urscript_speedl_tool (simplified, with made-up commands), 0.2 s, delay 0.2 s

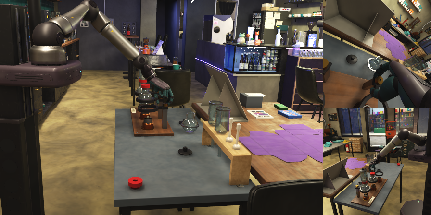R 17 392 1581, 1 100 1, 99 -1 -16, 36, tips 16 24 124, 24 70 125, 9 80 127, -10 40 66, -21 40 59. Base. Camera 544, 1 26 97, 100 -3 0

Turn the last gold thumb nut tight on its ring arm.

speedl(in_tool([0.039, 0.115, -0.003, 0.00, 0.00, 0.00]), a=5)
rq_move(174)
set_thumb([0.000, 0.000, 0.000])
set_index([-0.001, -0.011, 0.000])
set_middle([-0.004, -0.004, -0.002])
set_ring([0.000, 0.000, 0.000])
set_little([0.000, 0.000, 0.000])
set_base([-0.002, -0.002, 0.00])
